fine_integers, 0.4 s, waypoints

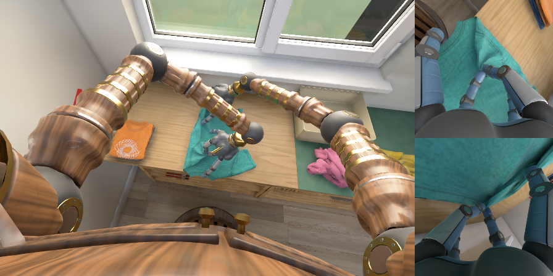R 741 110 878, 1 67 -74, 0 74 67, 0, tips 0 -9 181, 116 0 177, 1 8 183, -115 0 177. L 457 61 883, 0 58 -82, 0 82 58, 0, tips 0 10 180, 116 0 177, 0 -9 178, -115 0 177. Base. Camera 103 9 1705, 46 7 -88, 15 -99 0
74101,11012,87758,66,29279,11280,0,0,-910,18113,11619,38,17659,74,817,18302,-11505,-1,17692,45676,6116,88312,-48,-29933,-9476,0,0,968,18001,11585,-12,17708,-22,-856,17844,-11540,11,17702,0,0,0

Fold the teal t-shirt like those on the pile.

74096,11038,87756,66,29286,11259,0,0,2237,15896,11623,37,17674,-38,-3826,14881,-11503,-1,17689,45770,6311,88274,-57,-29960,-9440,0,0,-1862,15987,11600,-12,17696,-18,2829,14966,-11502,11,17719,1,8,3
